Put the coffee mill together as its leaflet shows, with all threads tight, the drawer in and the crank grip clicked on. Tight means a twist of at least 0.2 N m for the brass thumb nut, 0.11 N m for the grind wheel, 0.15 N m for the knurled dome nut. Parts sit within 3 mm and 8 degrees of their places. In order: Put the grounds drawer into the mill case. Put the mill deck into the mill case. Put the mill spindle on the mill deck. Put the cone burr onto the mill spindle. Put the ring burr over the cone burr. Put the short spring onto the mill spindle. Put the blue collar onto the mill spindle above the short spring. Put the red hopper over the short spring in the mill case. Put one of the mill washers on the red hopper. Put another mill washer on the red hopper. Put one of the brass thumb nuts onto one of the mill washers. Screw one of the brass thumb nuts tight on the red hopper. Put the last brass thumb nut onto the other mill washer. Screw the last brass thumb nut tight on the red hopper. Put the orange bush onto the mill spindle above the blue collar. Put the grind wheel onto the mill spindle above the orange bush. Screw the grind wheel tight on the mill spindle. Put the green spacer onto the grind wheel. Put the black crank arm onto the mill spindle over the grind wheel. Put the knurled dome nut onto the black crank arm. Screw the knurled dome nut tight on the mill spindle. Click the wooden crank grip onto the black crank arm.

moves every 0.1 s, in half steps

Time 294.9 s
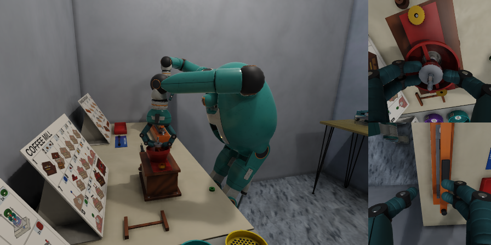C513 R471547609500600500404500471038t500472645i512527646m488527646e496491680 L475571444495600500600505495029t500527629i512481631m488480631e551507424

L500494500500426500500t500507500i500490500m500491500
L500494500500406500500t500502500i500492500
L500498500500400500500
L500500500500396500500t500498500m500498499
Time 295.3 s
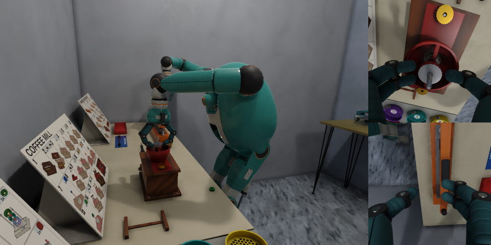C513 R471547609500600500404500471038t500472645i512527646m488527646e496490680 L476570444496600497583505555041t500531629i512472631m488472631e550507424

L500500500500396502500i500500499
L500500500500398502500e489496503
L500500500502398500500
L500500500502398500500
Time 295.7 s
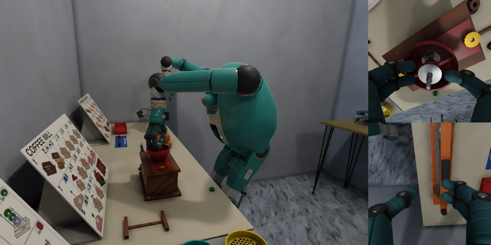C513 R471547609500600500404500471038t500472645i512527646m488527646e496491680 L476570444499600495521505598040t500530629i512472630m488472630e548507425

L500500500500396500500
L500500500500398500500
L500500500500398500500
L502500500500396502500e493496502
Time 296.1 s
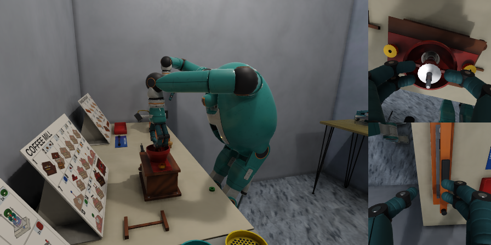C513 R471547609500600500404500471038t500472645i512527646m488527646e496491680 L476570444503600496446505584040t500530629i512472630m488472630e546508425

L502502500500398500500
L500500500500398500500
L500500500500398500500
L500500500500398500500
